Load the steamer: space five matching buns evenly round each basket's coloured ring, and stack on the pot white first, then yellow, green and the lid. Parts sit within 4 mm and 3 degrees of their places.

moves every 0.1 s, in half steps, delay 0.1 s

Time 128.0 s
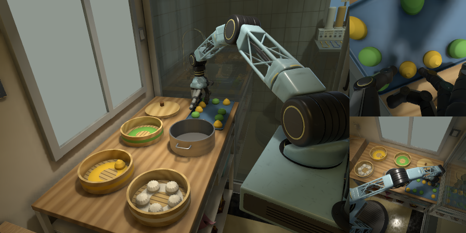C527 R529656600504599490426496433054t500461676i530627655m500538678r470475619e565539510

R500502500
hold
Rt500501499
Rt500504500m500494501
Rt500511501
Rt500509501m500493500
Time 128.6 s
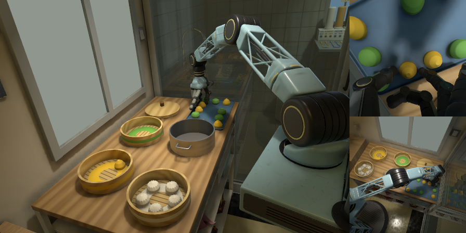C527 R529656600504599490426496433052t500462675i530627655m500537678r470475619e565539510

Rt500509501m500492500
Rt500508501m500492500
Rt500507500m500492499
Rt500506499
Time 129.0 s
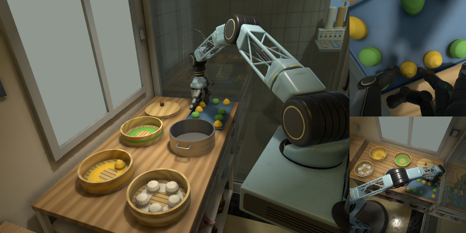C527 R529656600504599490426497433042t500468677i530627655m500533680r470475619e565539510

Rt500504497
Rt500500497
Rt500497497
Rt500497497
hold
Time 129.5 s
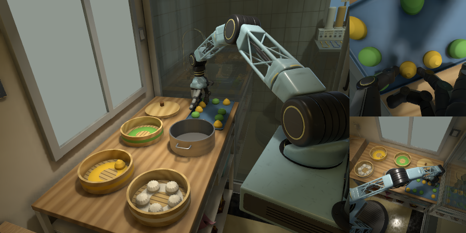C527 R529656600504599490426496433042t500466676i530627655m500532680r470475619e564539510

Rt500502499
R500496500
R500478500
R497452497
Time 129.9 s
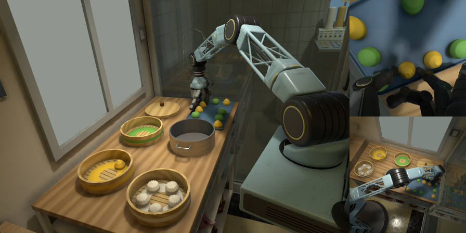C527 R529656600504599490426496433042t500464674i530627655m500529679r470475619e565539510

R488424482
R476412461500496500500
R460420438
R450438421498494499500
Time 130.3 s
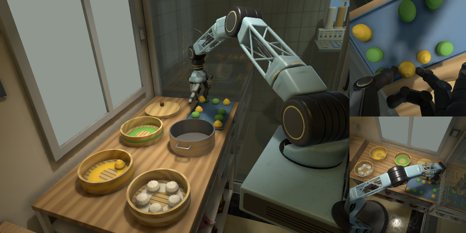C527 R527644597504599490427496432042t500464674i530627655m500530679r470475619e565529505

R442460409498494499500
R440472403498494499500
R439484401498494499500e485442456
R436490402498494499500
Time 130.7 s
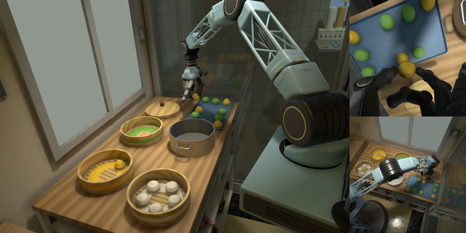C527 R516634579505599491430497429042t500464674i530627655m500530679r470475619e562513495

R436496402500494500500
R437498400499496502500
R437500400497494501500
R436500402498494499500
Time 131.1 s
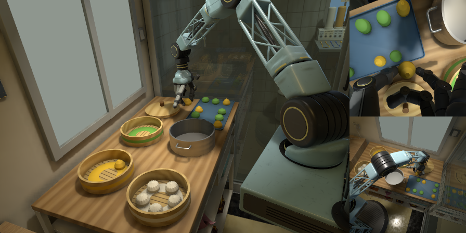C527 R503633559505599491432497426042t500464674i530627655m500530679r470475619e557502486

R437498402498494499500
R435498399499494502500
R439498401499494502500
R439500401498494499500
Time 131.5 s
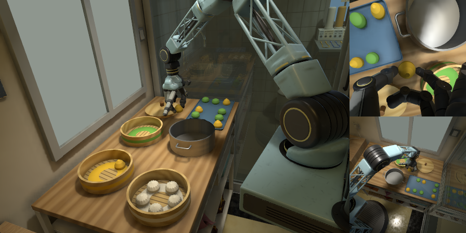C527 R490633539506599491436497423042t500464674i530627655m500530679r470475619e552496478

R437498400498494499500
R436500402
R436498402499496502500
R437500400500494500500
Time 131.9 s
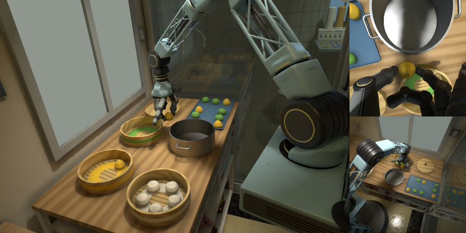C527 R478633519506599491439497421042t500464674i530627655m500530679r470475619e545492470

R437500400500494500500
R437500400498494499500
R438498403497494501500
R438498402499494502500
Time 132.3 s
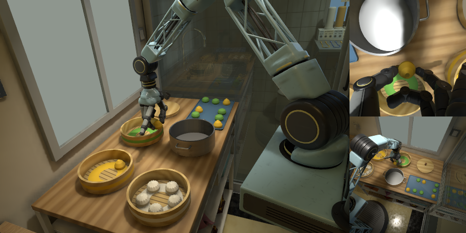C527 R465633498507599492442497419042t500464674i530627655m500530679r470475619e538489462

R437498400500494500500
R437500400500494500500
R437502400497494501500
R438500403497494501500
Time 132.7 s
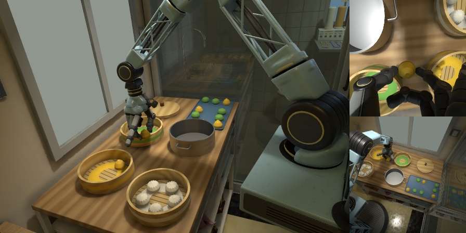C527 R453633478507599492445497416042t500464674i530627655m500530679r470475619e530488454

R437498400500494500500
R437500400500494500500
R437504400499494502500
R441510406499494502500
